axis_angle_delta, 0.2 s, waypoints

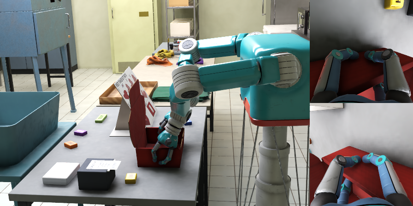R 476 -122 43, 58 0 -81, -57 71 -41, 10, tips 0 -11 122, 12 0 122, 0 12 122, -12 0 122. L 477 126 28, 45 13 -89, 63 66 41, 14, tips 0 17 120, 16 0 119, 0 -10 116, -10 0 117. Base. Camera 333 1661 714, 9 -96 -28, -100 -8 -4

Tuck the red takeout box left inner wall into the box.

right position: 0.0 0.3 0.0; rotation: 0.20 0.25 0.95 0.7; gripper: 0.0; thumb: 0.0 2.6 -1.9; index: -3.7 0.1 -3.7; middle: 0.0 -3.7 -3.6; ring: 3.8 0.1 -3.9
left position: -0.1 -0.1 -1.4; rotation: -0.52 0.84 -0.16 0.6; gripper: 1.2; thumb: 0.0 -0.2 -0.1; index: -0.7 0.0 -0.1; middle: 0.0 -0.2 0.2; ring: -0.1 0.0 0.1
base: 0.0 0.0 0.0
